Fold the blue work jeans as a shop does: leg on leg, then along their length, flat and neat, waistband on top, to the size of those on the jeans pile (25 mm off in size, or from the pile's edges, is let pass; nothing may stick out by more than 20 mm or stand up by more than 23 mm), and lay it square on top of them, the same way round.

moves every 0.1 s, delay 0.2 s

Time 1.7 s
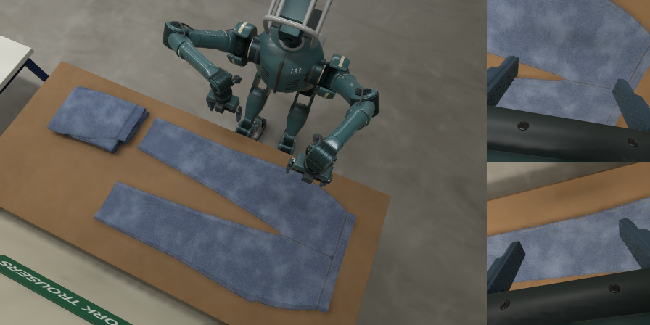C571 R480740386500600501592500460110e434698444 L550721313500600500591500460110e597690368

hold
R496499501500502500500 L501501500500495500500
R489498502500505501500 L504502500499488500500
R484497502500507501500 L506503501499484500500
R482497502499508501500 L506503501499482501500
R482497502499508501500 L506504500499482501500
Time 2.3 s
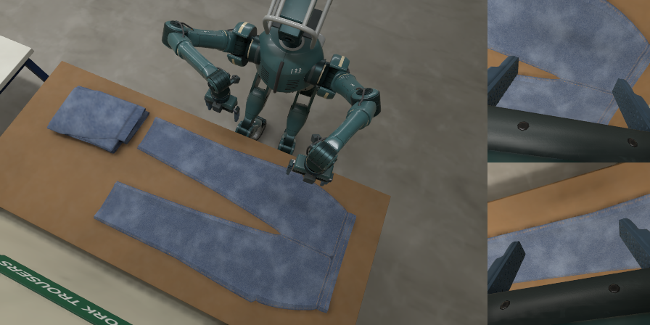C571 R477740387500600501590501456110e433698445 L551722313500600499595500470110e598689368

R483497503500508502500 L506504500499482500500
R483496503500508502500 L506504501499482500500
R483496503500508501500 L506503501499482500500
R483496502499508501500 L507503501499482500500
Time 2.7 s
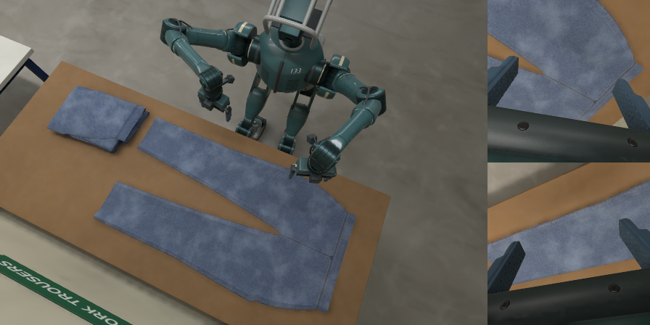C571 R470739388498600500584502446110e431699449 L554723314500600498600500496110e602689369

R483497502499508501500e498499509 L506504500499482500500
R483497502500508501500 L506504500499482500500
R483497503500508501500 L506503501499482500500
R483497503500508502500 L507503501499482499500
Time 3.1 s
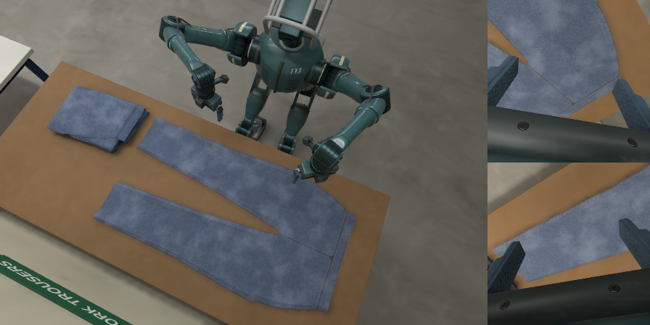C571 R463737389497600499577502436110e429699452 L556725314501600496597500522110e605688370

R483497503500508502500 L507504500499482499500
R483497502499508501500 L506504500499482500500e507502499
R483497502499508501500 L506504501499483500500e509505497
R483496503500508501500 L507504501499482499500e507504497
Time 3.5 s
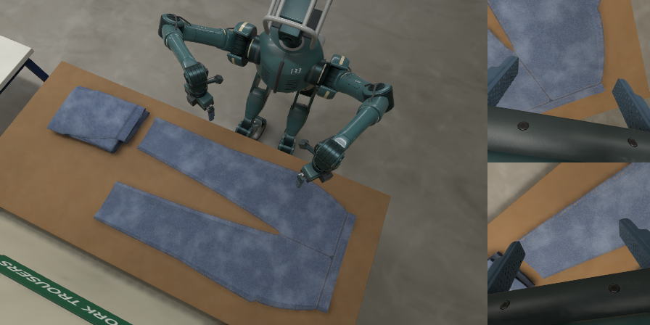C571 R456736390495600500569504427110e428700455 L559726314503600495588500547110e608687371

R483496503500508501500 L506503501499482499500
R482497503500508502500 L506503500499482499500
R483497502499507502500 L506503501499482500500
R483497502499508501500 L507504501500482500500
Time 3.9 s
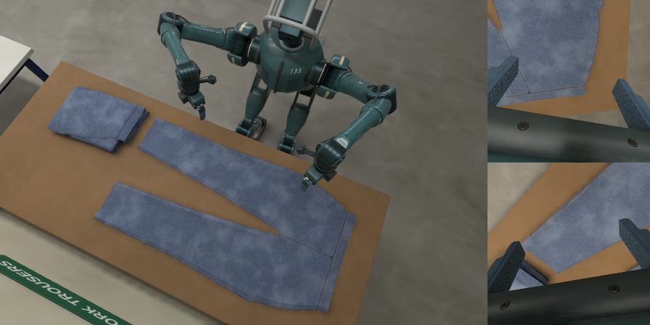C571 R448734390493600500560504420110e427700458 L562728315505600495573500569110e611688370

R483497503500508501500 L507504501500482499500e505504498
R483497503500508501500 L506504501499482499500e504504497
R483497502500508502500 L506504501499483499500
R483497503500508502500 L507503501500483499500
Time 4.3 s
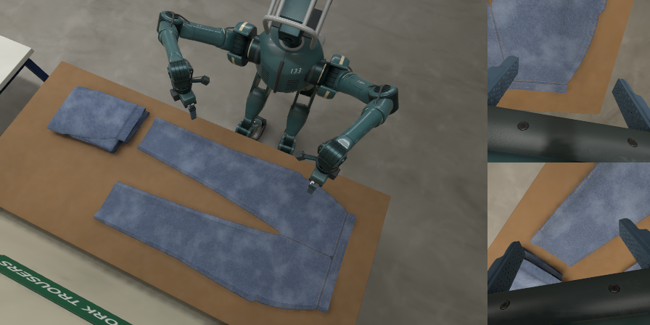C571 R441733391492600500550504414110e426701460 L564729315507600496552500585110e612689370

R483496503499508501500 L507503501500482499500
R483497503499507501500e500498505 L506503501500482499500
R483497503500508501500 L506503502500482499500
R483496502500508502500 L506504501500482499500e504504498
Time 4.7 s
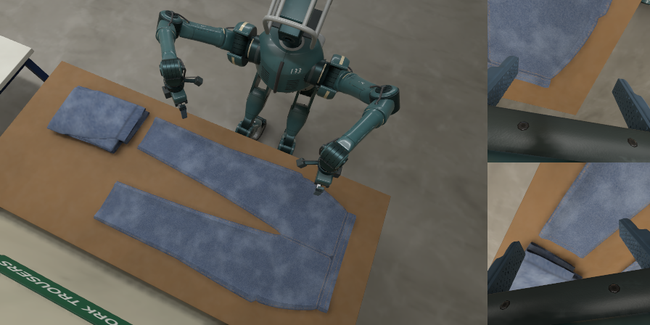C571 R434732392490599500540504408110e426702461 L567731315509600497528500596110e614689370

R483497502499508502500 L507504501500482499500e505505497
R483497503499508501500 L507504501500482499500
R483497503500508501500 L506503502500482499500
R483497503500508501500 L506504502500482499500
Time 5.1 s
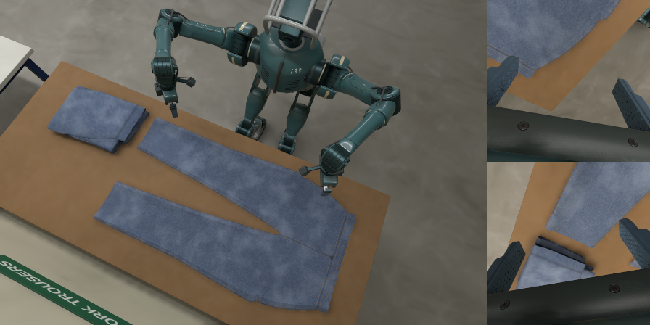C571 R427730393488599501529504404110e426701463 L570732316511599500502500600110e615690370

R484497503500507502500 L506504501500483499500
R483496503500508502500 L506503501500483499500
R483496503499508501500 L506503502500482499500e503504497
R483497502499508501500 L506504502501482499500e504506496
